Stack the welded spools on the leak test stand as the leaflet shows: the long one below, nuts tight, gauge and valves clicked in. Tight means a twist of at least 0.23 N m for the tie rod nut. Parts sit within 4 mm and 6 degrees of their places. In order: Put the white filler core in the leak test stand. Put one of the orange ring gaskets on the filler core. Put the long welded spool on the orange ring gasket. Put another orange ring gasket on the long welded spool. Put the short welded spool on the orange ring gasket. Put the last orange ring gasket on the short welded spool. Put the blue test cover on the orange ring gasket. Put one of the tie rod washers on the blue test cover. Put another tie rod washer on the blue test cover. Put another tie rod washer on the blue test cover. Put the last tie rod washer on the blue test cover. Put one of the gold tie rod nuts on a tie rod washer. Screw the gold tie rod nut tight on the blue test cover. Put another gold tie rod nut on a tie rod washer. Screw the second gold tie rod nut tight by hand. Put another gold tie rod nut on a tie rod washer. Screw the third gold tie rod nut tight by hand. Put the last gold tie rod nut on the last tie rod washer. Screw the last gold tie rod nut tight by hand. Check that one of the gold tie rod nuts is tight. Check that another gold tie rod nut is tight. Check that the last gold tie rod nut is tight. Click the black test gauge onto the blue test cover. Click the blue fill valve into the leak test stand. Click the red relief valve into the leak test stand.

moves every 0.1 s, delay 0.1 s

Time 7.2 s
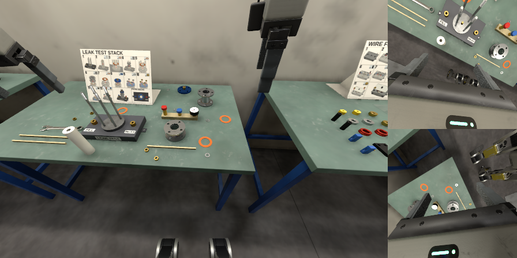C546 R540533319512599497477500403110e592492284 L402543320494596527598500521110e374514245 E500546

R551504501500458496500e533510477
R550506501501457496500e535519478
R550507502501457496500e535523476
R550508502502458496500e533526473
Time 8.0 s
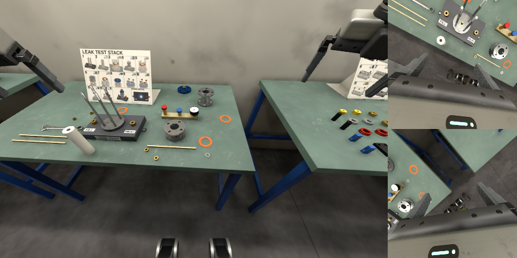C546 R585539321511597521587501451110e621509260 L402543320494596527598500521110e374514245 E500546

R533509501502476498500
R522505501502486499500
R510502500501494499500
R503501500
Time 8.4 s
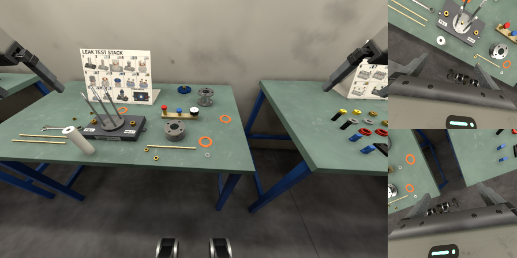C546 R598542322505596527598500480110e627519250 L402543320494596527598500521110e374514245 E500546

R500500500500500500500
hold
hold
B500500505
B500500513
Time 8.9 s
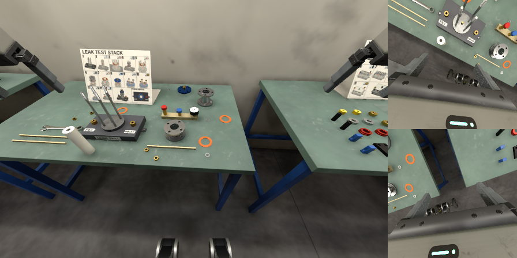C546 R598543322505596527598500481110e627519249 L402543320494596527598500521110e374514245 E500546

B500500521
R499500501 L499500500 B500500530
B500500538
B500500546
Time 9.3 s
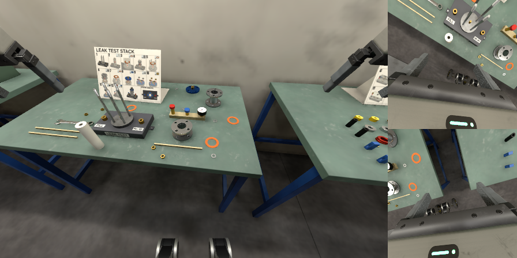C546 R598543322505596527598500481110e628519247 L402543320494596527598500521110e374514247 E500546

R499500500 L499500499 B500500553
B500500560
R499500500500499500500 B500500565
B500500570
